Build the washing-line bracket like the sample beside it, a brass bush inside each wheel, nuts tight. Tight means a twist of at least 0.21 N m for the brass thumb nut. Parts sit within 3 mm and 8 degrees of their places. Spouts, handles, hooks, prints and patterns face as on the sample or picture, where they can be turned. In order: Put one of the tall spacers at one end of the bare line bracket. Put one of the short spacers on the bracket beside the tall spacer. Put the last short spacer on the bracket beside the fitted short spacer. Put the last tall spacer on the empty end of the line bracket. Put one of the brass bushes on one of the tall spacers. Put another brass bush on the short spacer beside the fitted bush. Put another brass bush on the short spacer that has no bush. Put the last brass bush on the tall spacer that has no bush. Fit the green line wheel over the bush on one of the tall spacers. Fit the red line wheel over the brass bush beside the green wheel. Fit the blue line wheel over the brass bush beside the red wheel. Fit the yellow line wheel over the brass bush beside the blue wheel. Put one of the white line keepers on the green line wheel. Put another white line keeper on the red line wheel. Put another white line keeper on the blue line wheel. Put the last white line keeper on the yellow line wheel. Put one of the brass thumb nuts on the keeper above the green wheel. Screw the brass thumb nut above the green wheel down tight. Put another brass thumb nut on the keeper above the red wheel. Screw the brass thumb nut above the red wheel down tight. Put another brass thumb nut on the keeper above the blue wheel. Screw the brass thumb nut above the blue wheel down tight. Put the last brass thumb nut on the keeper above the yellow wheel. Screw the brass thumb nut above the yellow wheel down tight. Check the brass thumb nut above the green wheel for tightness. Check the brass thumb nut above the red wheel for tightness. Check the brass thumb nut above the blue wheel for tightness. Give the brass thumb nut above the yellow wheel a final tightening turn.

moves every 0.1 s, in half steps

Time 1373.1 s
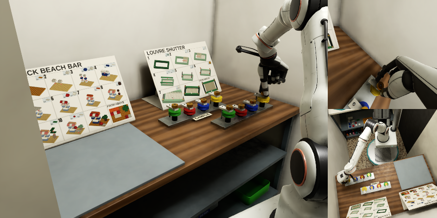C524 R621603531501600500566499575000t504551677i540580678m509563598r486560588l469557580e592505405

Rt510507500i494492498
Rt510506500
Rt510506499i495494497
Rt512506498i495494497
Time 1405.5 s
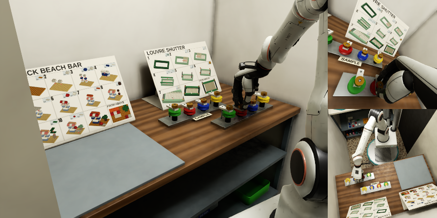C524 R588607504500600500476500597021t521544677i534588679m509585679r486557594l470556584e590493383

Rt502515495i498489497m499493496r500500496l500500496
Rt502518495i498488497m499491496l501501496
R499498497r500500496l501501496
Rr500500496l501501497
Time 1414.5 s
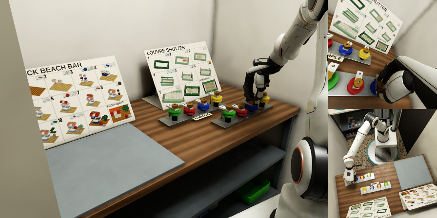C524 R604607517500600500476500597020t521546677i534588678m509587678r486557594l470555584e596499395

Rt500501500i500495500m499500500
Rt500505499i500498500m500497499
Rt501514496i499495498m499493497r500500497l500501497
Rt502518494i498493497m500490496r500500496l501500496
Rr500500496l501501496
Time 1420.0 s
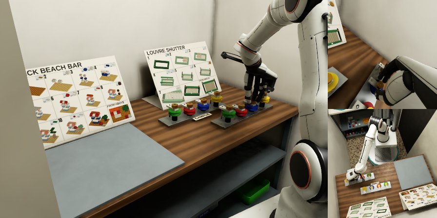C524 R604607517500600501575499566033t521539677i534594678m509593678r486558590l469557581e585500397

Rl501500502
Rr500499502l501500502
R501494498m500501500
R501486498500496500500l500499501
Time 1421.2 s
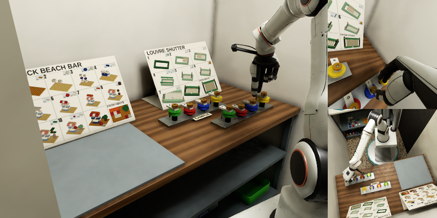C524 R607597519500600500539500592034t521539677i533594678m509594678r486557594l469556584e589496390

R525494517500468500500
R527498518502466501500
R527498518501466503500
R527498518499468502500
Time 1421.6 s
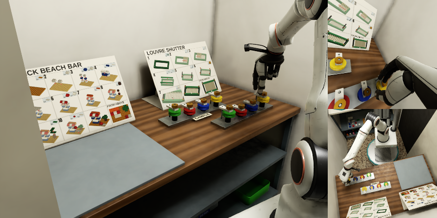C524 R612597524500600499515501599034t521539677i533594678m509594678r486557594l469556584e594498393

R525500517500468500500
R525500517502466501500
R523498517502466501500
R524500515502470501500
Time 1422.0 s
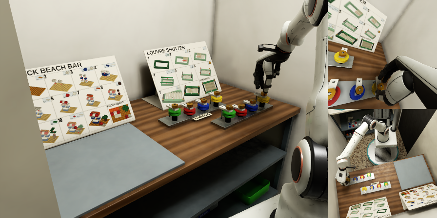C524 R617597528500600500489500599034t521539677i533594678m509594678r486557594l469556584e599502399

R520502513501474503500
R515504511499482502500
R510502507500490500500
R506500501
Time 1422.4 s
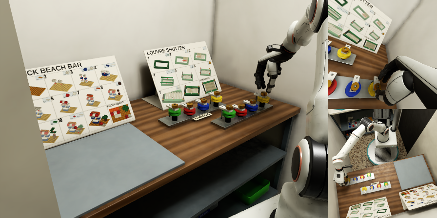C524 R621598531500600499477501597034t521539677i533594678m509594678r486557594l469556584e603506404

hold
R499498497
hold
R499500497
R497506497
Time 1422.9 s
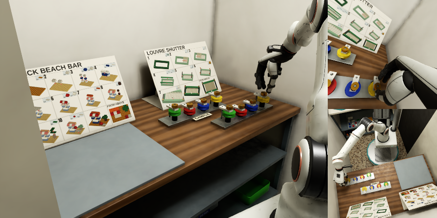C524 R621598531500600500477500597034t521539677i533594678m509594678r486557593l469556584e603506404

R497514497
R499518497
R499518497
R499512497
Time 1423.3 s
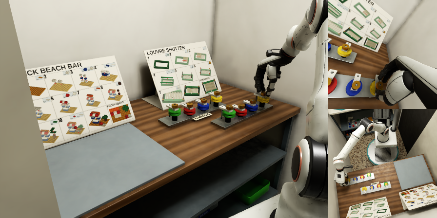C524 R621602530500600500477500597034t521539677i533594678m509594678r486557594l469556584e604507405

R499506497
hold
hold
Rt500503500i500498500m500499500
Rt500506500i500495500m500495500
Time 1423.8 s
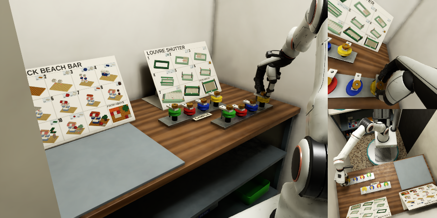C524 R621603530500600500477500597031t521540677i533593678m509594678r486557594l469556584e604507405

Ri500495500
Rt500505500i500495500m500495500
Rt500505500i500495500m500495500
Rt500502500i500495500m500495500
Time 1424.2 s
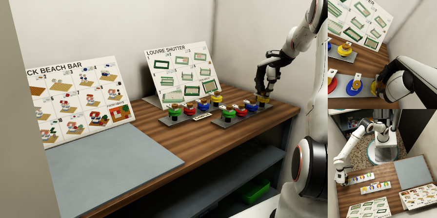C524 R621603530500600500477500597020t521545677i534587678m509587678r486557594l469556584e604507405

Rt500500499i500499500m500499500
Rt501509497i499496498m500497498r500500499l501500499
Rt502519494i499492497m499493496r500500496l501501496
Rt502527491i498488496m499489495
Rr500500496l501501496
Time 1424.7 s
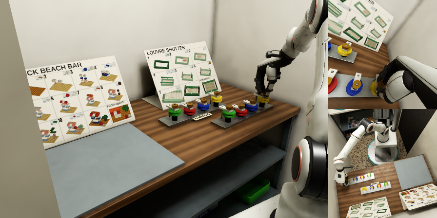C524 R621603530500600500477500597016t522548676i534585678m509585677r486557590l470556581e604507405

Rt502524492r500500496l501501497
Rr500500496l501501497
Rr500501496l500501497
Rr500501496l500500497
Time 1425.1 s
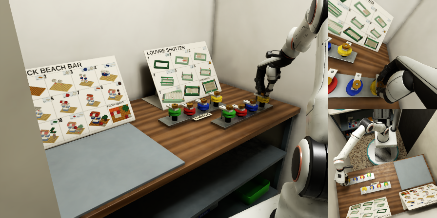C524 R621603530500600500477500597016t521548676i534585678m509585677r486557586l470558577e604507405

Rr500501496l500501497
R498496499500508500500
R498496499500520500500r499501497l500501497
R498496499502530501500
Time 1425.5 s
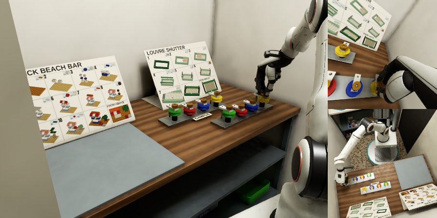C524 R620603530499600499484501599016t520547676i534585678m509585677r486558581l470559574e603506404

R500496500503534499500
R500496500501538498500t505525492r500502499
R500496500501540498500
R500496500501538498500
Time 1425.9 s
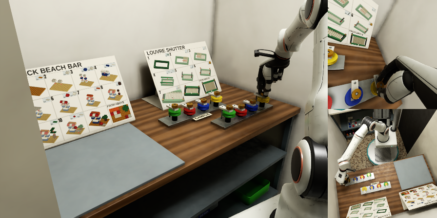C524 R620603530499600500512500599016t518548676i534584678m509585677r486560580l469559572e599504402

R500496500501534498500
R501496498500532500500t508525492r499501499
R501496498500532500500
R503496499501532498500
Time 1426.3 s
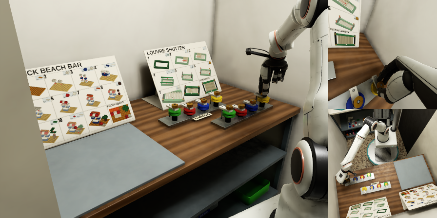C524 R620603530499600500536500593016t517548676i534584678m509586677r486560579l469559572e596503402

R503496499499532497500t510524492
R501496498499532497500
R501496498500532500500
R503496499500526500500
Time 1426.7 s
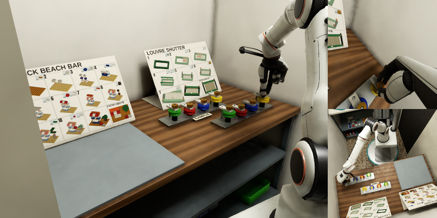C524 R620603530499600500556500583016t517548676i534584678m509586677r485561579l469559572e594504403

R503496499499518497500t511525492i497489496r500501500
R501496498499514497500
R503496499500512500500
R501498498500498500500
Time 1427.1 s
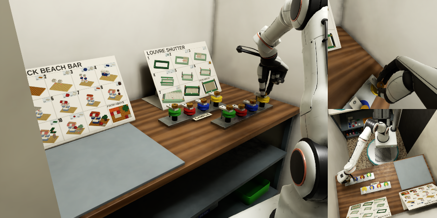C524 R620603531499600500565500576016t517548676i534584677m509586677r486561579l469559572e592505404

Rt513525492
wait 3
Rt510518495i498492497m500493497
Rt503505499i499498499m500498499
Rt500499500i500501500m500501500
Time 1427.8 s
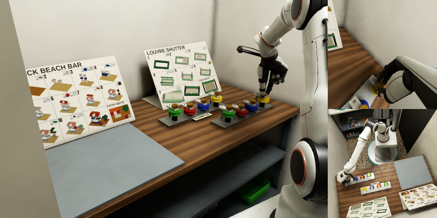C524 R620603531500600500562500578018t517547676i534585677m509587677r486561579l469559572e593505404

Rt500499500i500501500m500501500
Rt501499500i500502500m500502500
Rt501499500i500502500m500503500
Rt502494500i500507500m500506500r500499502l500499502
Rt504493500m500504500r500496505l500498505
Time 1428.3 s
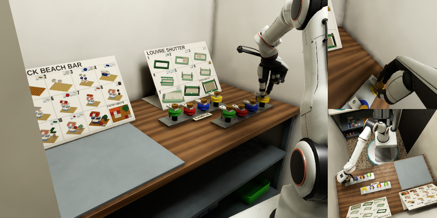C524 R620603531500600500563500578025t517543676i534589678m509591677r486561580l469559573e593505404

Rt503495500r500497509
Rt502499500m500501500r500499505l501498507
Rr500500503l501500505
Rt501501500r500500503l500500504
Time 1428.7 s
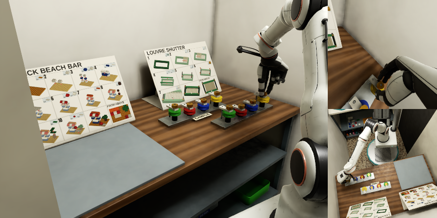C524 R620603531500600500563500578033t521539676i534593678m509593677r486558587l469556580e593505404

Rl501500502
Rr500500503l501500502
Rr500500503l501500502
R499494497r500500503l500499502
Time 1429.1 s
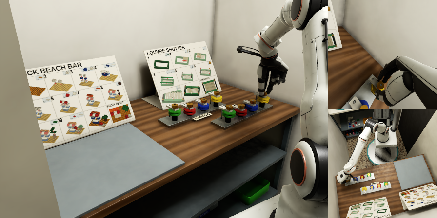C524 R620603531500600500563500578033t521539676i534593678m509594677r486558591l470556583e593505404

R499482497
R500464496
R499444491
R499430478l501500500
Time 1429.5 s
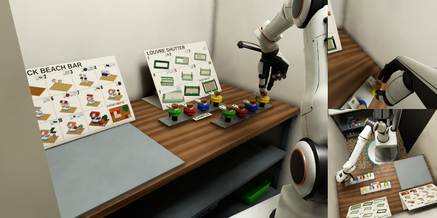C524 R620596530500600500563500578033t521539676i534593678m509594677r486558593l469555585e592503402

R495436452
R490450428
R487466414
R486476411
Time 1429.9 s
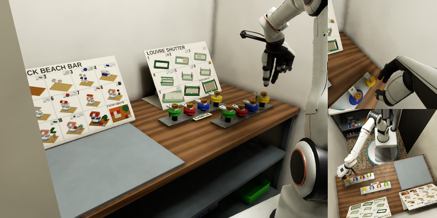C524 R618585516500600501563499578033t521539676i534593678m509594677r486558593l470555585e591495387

R487480414
R488482421
R492488442
R494492463
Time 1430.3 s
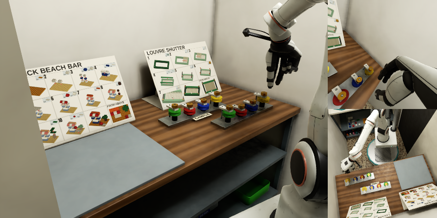C524 R616581500500600501563499578033t521539676i534593678m509594677r486558593l470555585e589490371

R499498482
R501498494
hold
hold
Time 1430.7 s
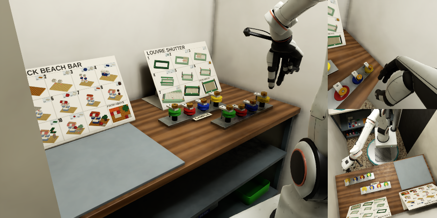C524 R616581498500600500563500578033t521539676i534593678m509594677r486558593l470555585e588490369

hold
hold
R500500500
hold
hold
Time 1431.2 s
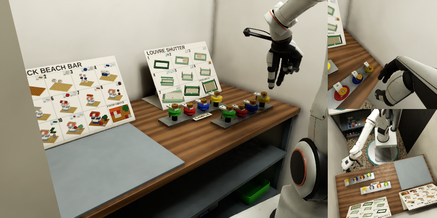C524 R616581498500600500563500578033t521539676i534593678m509594677r486558593l470555585e588490370

hold
hold
hold
hold
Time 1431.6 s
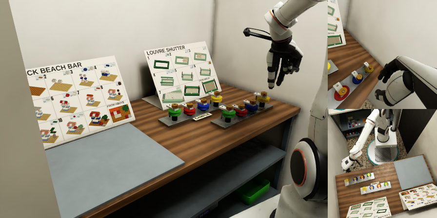C524 R616581498500600500563500578033t521539676i534593678m509594677r486558593l470555585e588490370

hold
hold
hold
hold
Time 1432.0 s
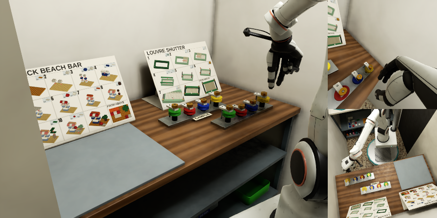C524 R616581498500600500563500578033t521539676i534593678m509594677r486558593l470555585e588490370

done
